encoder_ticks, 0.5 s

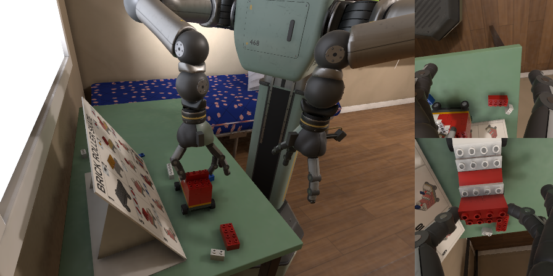R joints 95 12 -107 92 -66 3 25, 520 27 118, 5 14 -99, -83 56 4, 59, tips 0 -40 145, 23 78 145, 0 37 146, -23 78 145. L joints 110 53 -121 133 -72 -1 34, 381 249 137, -1 0 -100, 68 73 0, 123, tips 0 71 146, 23 -102 129, 0 -70 147, -23 -102 129. Torso joints 682. Base. Camera 928 355 530, -70 -51 -50, -62 79 5
3132,2181,835,3096,1297,2083,2332,59,0,-40,145,23,78,145,0,37,146,-23,78,145,3298,2655,673,3563,1233,2037,2431,123,0,71,146,23,-102,129,0,-70,147,-23,-102,129,682,0,0,2048

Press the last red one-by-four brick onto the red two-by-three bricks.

3149,2195,848,3122,1280,2092,2345,68,0,-46,145,23,82,143,0,42,146,-23,83,143,3307,2614,673,3546,1248,2058,2207,90,0,56,145,23,-102,130,0,-50,147,-23,-102,129,682,0,0,2048
